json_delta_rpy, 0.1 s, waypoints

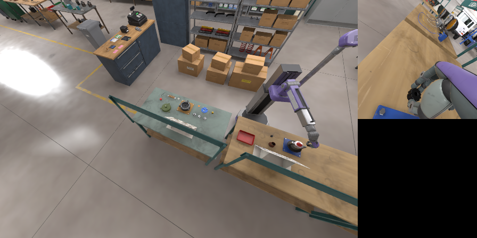R 730 216 105, 0 0 -100, 51 86 0, 21, tips 15 30 122, 24 65 123, 7 65 123, -8 29 64, -17 31 56. Base. Camera 1362 -1116 1626, -45 -16 -88, -17 98 -9

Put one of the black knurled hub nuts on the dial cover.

{"arm": {"position": {"x": 22.6, "y": -50.5, "z": 52.1}, "rotation": {"roll": 0.1, "pitch": 0.1, "yaw": 5.7}, "grip": 0.06, "thumb": {"thumb_x": 1.9, "thumb_y": 20.8, "thumb_z": -7.9}, "index": {"index_x": -1.5, "index_y": -8.5, "index_z": -2.1}, "middle": {"middle_x": -0.6, "middle_y": -12.3, "middle_z": -4.9}, "ring": {"ring_x": -0.3, "ring_y": 0.3, "ring_z": -1.5}, "little": {"little_x": 0.1, "little_y": 0.1, "little_z": 1.3}}, "base": {"forward": 0.0, "left": -0.1, "turn_left": 0.0}}
